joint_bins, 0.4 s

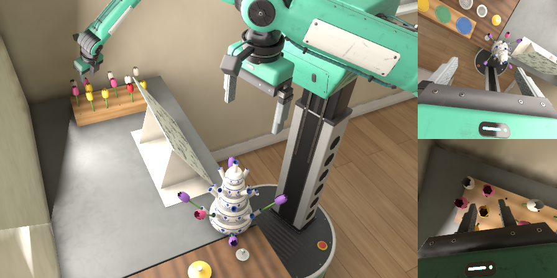R joints 82 83 -117 80 65 -55 93, 448 -775 972, 4 -42 -91, -98 -18 4, 41. L joints 116 40 -89 100 -67 103 -117, 541 177 1419, 1 -1 -100, 0 -100 1, 110. Torso joints 832. Base. Camera 980 517 1862, -50 -52 -69, -73 68 2

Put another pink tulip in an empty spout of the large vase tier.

137 127 113 120 134 136 122 96 128 128 128 128 128 128 128 255 128 128 128 128
